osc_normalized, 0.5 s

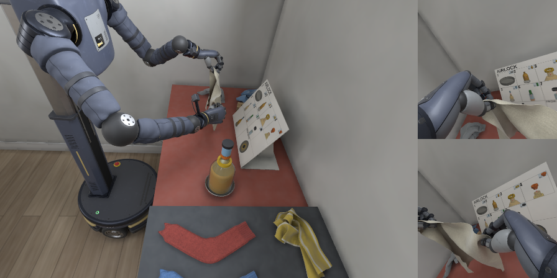R 590 -4 992, 3 96 -29, 100 -1 10, 0, tips 14 39 125, 21 51 126, 4 50 126, -12 47 122, -28 49 109. L 589 149 1089, 48 -2 -88, -80 -42 -43, 0, tips 18 -34 126, 20 -47 120, 5 -35 92, -12 -81 122, -27 -83 109. Base. Camera 508 -848 1572, 5 72 -69, 100 0 8

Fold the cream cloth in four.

[-0.004, -0.075, 0.088, -0.335, -0.134, 0.003, 1.00, 0.000, 0.000, 0.000, 0.000, 0.000, 0.000, 0.000, 0.000, 0.000, 0.000, 0.000, 0.000, 0.000, 0.000, 0.000, -0.013, -0.013, -0.051, 0.016, 0.006, -0.219, 1.00, 0.000, 0.000, 0.000, 0.000, 0.000, 0.000, 0.000, 0.000, 0.000, 0.000, 0.000, 0.000, 0.000, 0.000, 0.000, 0.000, 0.000, 0.000]
